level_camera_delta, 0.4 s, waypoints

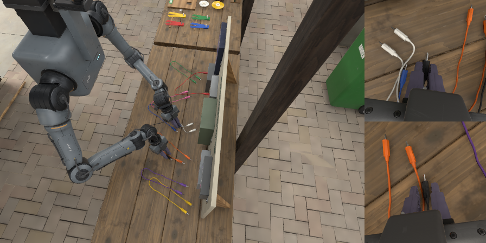R -91 1202 431, 41 87 -29, -58 0 -82, 21. L -32 1154 601, 39 86 -31, -62 0 -78, 11. Base. Camera 1242, 0 88 48, 100 0 0

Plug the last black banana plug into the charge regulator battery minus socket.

R501519498500500500500 L499500500500500500489 B500500500
